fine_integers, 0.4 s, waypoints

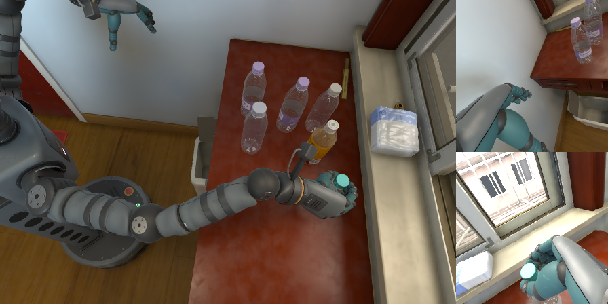R 611 -592 1019, 84 5 -53, 6 -100 0, 24, tips 15 22 125, 21 62 126, 4 61 126, -12 66 122, -28 57 109. L 440 29 1071, 0 0 -100, -100 0 0, 96, tips 15 12 123, 21 -106 124, 4 -106 125, -13 -107 122, -28 -104 102. Camera 258 -583 1609, 29 32 -90, 79 -62 3
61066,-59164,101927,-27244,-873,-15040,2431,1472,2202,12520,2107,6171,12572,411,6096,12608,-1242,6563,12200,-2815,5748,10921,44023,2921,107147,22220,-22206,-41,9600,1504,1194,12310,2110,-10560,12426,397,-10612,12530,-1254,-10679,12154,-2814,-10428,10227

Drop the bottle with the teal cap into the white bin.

58989,-56726,105795,-27074,-1260,-14834,671,1684,4479,11915,2016,4875,12201,409,5523,12298,-1242,6312,12091,-2798,5721,10917,46865,3282,103456,22242,-22140,99,7045,1524,-542,12415,2100,-8758,12544,402,-8847,12528,-1247,-8845,12161,-2762,-9477,10683
